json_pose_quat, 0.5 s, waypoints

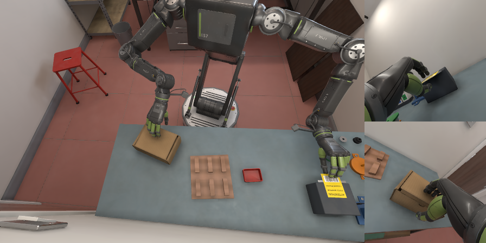R 547 -91 85, 23 6 -97, 97 -3 23, 64, tips 15 8 124, 21 85 125, 4 89 125, -13 86 122, -28 88 109. L 482 613 78, 81 30 -50, -46 -17 -87, 23, tips 15 -28 124, 23 -66 125, 6 -65 125, -10 -40 66, -21 -39 59. Base. Camera 806 186 813, -40 -25 -88, -39 92 -8
{"right": {"position": [0.547, -0.091, 0.085], "rotation": [0.058, 0.710, 0.694, 0.103], "gripper": 0.064, "thumb": [0.015, 0.008, 0.124], "index": [0.021, 0.085, 0.125], "middle": [0.004, 0.089, 0.125], "ring": [-0.013, 0.086, 0.122], "little": [-0.028, 0.088, 0.109]}, "left": {"position": [0.482, 0.613, 0.078], "rotation": [0.412, -0.710, 0.493, -0.288], "gripper": 0.023, "thumb": [0.015, -0.028, 0.124], "index": [0.023, -0.066, 0.125], "middle": [0.006, -0.065, 0.125], "ring": [-0.010, -0.040, 0.066], "little": [-0.021, -0.039, 0.059]}, "base": [0.000, 0.000, 0.000]}

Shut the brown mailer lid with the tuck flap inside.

{"right": {"position": [0.544, -0.091, 0.070], "rotation": [0.051, 0.711, 0.694, 0.098], "gripper": 0.060, "thumb": [0.015, 0.009, 0.124], "middle": [0.004, 0.082, 0.125], "ring": [-0.013, 0.085, 0.122], "little": [-0.027, 0.087, 0.110]}, "left": {"position": [0.492, 0.618, 0.077], "rotation": [0.412, -0.711, 0.493, -0.287], "thumb": [0.015, -0.027, 0.124], "ring": [-0.010, -0.040, 0.065], "little": [-0.021, -0.039, 0.060]}}
